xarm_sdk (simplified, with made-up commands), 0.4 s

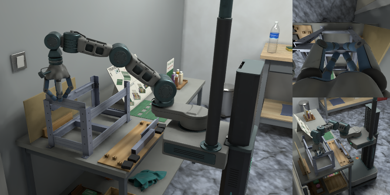R 631 276 269, 0 1 -100, 72 -69 -1, 21, tips 0 -21 156, 20 0 157, 0 20 156, -20 0 157. Base. Camera -263 1274 791, 38 -84 -38, -91 -42 1
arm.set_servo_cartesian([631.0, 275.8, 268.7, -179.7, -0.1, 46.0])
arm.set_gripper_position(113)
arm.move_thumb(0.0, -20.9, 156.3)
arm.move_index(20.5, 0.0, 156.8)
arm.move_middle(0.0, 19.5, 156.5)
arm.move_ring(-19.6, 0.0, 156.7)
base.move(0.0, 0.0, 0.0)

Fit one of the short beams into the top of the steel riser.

arm.set_servo_cartesian([630.7, 276.9, 266.7, -179.7, -0.4, 46.1])
arm.set_gripper_position(34)
arm.move_thumb(0.0, -12.6, 152.3)
arm.move_index(5.5, -2.0, 149.8)
arm.move_middle(1.5, 7.5, 151.3)
arm.move_ring(-7.6, -2.0, 150.7)
base.move(0.1, 0.0, 0.0)
